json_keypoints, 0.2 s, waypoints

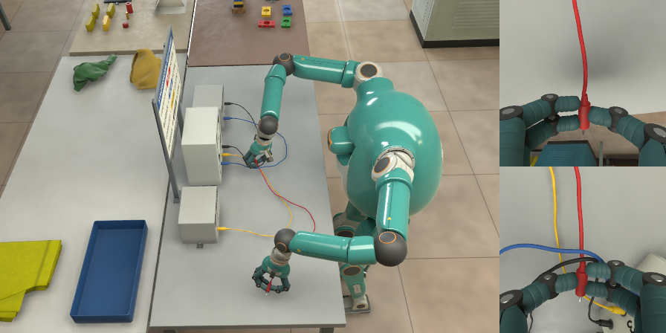R 465 -64 922, 23 -10 -97, 85 50 15, 6, tips 0 -13 129, 12 11 130, -12 9 131. L 429 490 922, 24 13 -96, -91 38 -18, 6, tips 0 13 128, 12 -10 130, -12 -9 130. Base. Camera 435 1290 2385, 3 -67 -74, -100 0 -4
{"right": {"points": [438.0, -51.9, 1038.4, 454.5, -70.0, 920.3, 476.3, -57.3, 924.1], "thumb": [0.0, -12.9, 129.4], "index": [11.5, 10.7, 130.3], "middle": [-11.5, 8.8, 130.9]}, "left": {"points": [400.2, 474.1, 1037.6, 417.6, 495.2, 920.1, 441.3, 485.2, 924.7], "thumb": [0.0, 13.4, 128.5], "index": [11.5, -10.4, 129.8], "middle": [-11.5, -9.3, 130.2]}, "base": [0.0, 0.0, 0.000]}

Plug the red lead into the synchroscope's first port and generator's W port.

{"right": {"points": [438.4, -49.9, 1040.1, 462.6, -66.6, 923.3, 478.1, -54.4, 926.5], "thumb": [0.0, -0.2, 121.5], "index": [11.5, 0.6, 124.8], "middle": [-11.5, -3.0, 124.6]}, "left": {"points": [405.8, 432.4, 1037.6, 432.8, 449.1, 921.5, 449.4, 438.7, 925.6], "thumb": [0.0, 3.3, 123.5], "index": [11.5, -0.4, 122.9], "middle": [-11.5, -0.3, 125.6]}, "base": [-0.1, -0.2, 0.000]}
